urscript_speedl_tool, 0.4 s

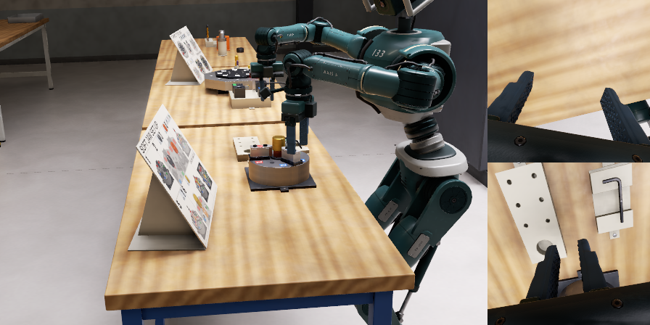R 70 496 2165, 1 100 0, 100 -1 10, 22. L 126 481 1548, -1 100 -1, 43 1 90, 77. Base. Camera 692, -1 32 95, 100 2 0

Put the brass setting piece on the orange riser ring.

halt
